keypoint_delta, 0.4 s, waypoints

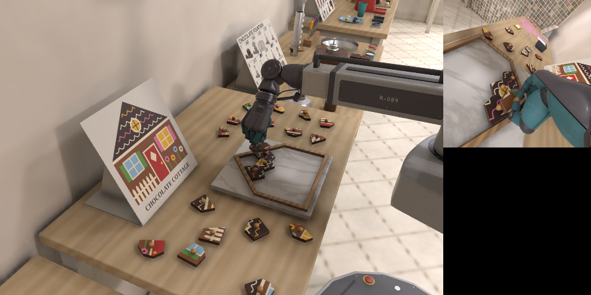R 138 655 999, 0 100 1, -47 1 -88, 0, tips 18 36 104, 19 58 104, 7 32 70, -8 28 65, -17 31 57. Base. Camera 721, 2 55 83, 100 -4 0

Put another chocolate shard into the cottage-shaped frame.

R535510425493500500511500496t500503497i501494497m500500501r500500499l500500501
